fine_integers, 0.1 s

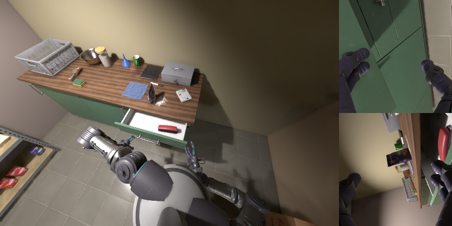R 262 48 869, 71 71 -6, -20 11 -97, 68, tips 0 -40 96, 8 40 97, -8 39 97. L 133 442 667, 59 17 -79, -81 13 -58, 50, tips 0 31 96, 8 -30 97, -8 -30 97. Camera 39 38 1504, 46 29 -84, 54 -84 0
26198,4759,86913,-14451,7964,-4328,6845,0,-4016,9606,760,3970,9698,-760,3947,9692,13313,44233,66709,-17183,18443,-3946,4986,0,3103,9572,760,-2982,9668,-760,-3043,9701

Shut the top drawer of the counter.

26235,4776,86903,-14453,7969,-4326,6804,0,-4027,9609,760,3977,9702,-760,3972,9700,13653,44382,67688,-16726,17939,-4306,5000,0,3104,9568,760,-3003,9666,-760,-3102,9650
